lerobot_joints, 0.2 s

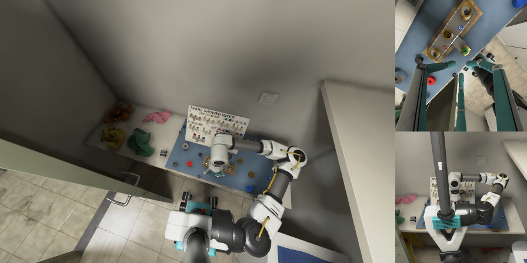R joints 94 36 -79 130 -82 99 90, 310 -62 984, 0 0 -100, -100 -7 0, 31, tips 0 -22 200, 19 11 200, -19 11 200. Torso joints 322. Base. Camera 93 1 1832, 50 8 -86, 15 -99 -1
{"j1.pos": 94.2, "j2.pos": 36.0, "j3.pos": -79.3, "j4.pos": 129.6, "j5.pos": -82.3, "j6.pos": 98.7, "j7.pos": 90.2, "grip.pos": 18, "thumb_x.pos": 0.0, "thumb_y.pos": -22.0, "thumb_z.pos": 200.1, "index_x.pos": 19.0, "index_y.pos": 11.0, "index_z.pos": 199.7, "middle_x.pos": -18.9, "middle_y.pos": 11.1, "middle_z.pos": 199.8, "t1.pos": 322.2, "forward.pos": 0.0, "left.pos": 0.0, "turn_left.pos": 0.0}

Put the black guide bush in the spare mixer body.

{"j1.pos": 92.3, "j2.pos": 23.2, "j3.pos": -83.1, "j4.pos": 126.4, "j5.pos": -86.9, "j6.pos": 96.1, "j7.pos": 99.3, "grip.pos": 18, "thumb_x.pos": 0.0, "thumb_y.pos": -22.0, "thumb_z.pos": 200.0, "index_x.pos": 19.4, "index_y.pos": 10.9, "index_z.pos": 199.7, "middle_x.pos": -19.1, "middle_y.pos": 11.0, "middle_z.pos": 199.8, "t1.pos": 322.3, "forward.pos": 0.0, "left.pos": 0.1, "turn_left.pos": 0.0}
